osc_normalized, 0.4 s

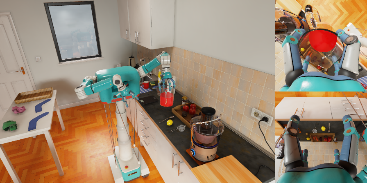R 434 -6 394, 0 43 -90, -70 65 31, 126, tips 0 -73 123, 72 0 123, 0 72 123, -72 0 123. L 584 246 502, 24 -7 -97, -11 -99 5, 101, tips 0 56 124, 57 0 124, 0 -58 123, -59 0 123. Base. Camera 1618 -364 1046, -85 31 -43, 36 93 -6

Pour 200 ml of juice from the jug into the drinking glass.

[0.002, 0.000, -0.001, 0.000, 0.000, 0.000, -1.00, 0.000, 0.000, 0.000, 0.000, 0.000, 0.000, 0.000, 0.000, 0.000, 0.000, 0.000, 0.000, 0.000, 0.000, 0.000, 0.000, 0.000, 0.000, -0.37, 0.000, 0.000, 0.000, 0.000, 0.000, 0.000, -0.006, 0.000, 0.000, 0.006, 0.000, 0.000, -0.723, -0.002, 0.005]
